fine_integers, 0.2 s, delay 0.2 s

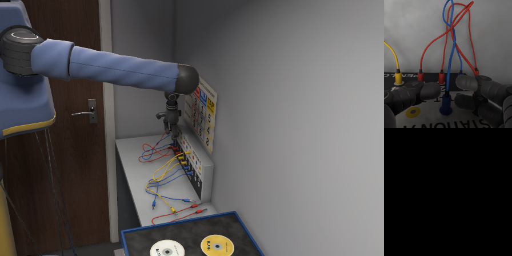R 773 -12 160, 10 15 -98, 16 97 16, 20, tips 0 -22 159, 15 21 160, -15 21 160. Base. Camera -64 -1661 1144, 45 77 -45, 88 -48 6
77274,-1240,16013,2556,30317,2400,1968,0,-2163,15861,1517,2053,16050,-1517,2057,16018,0,0,0

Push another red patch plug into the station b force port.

76817,-1060,17406,2562,30362,2372,2018,0,-2220,15849,1517,2097,16050,-1517,2090,16056,-3,2,-2
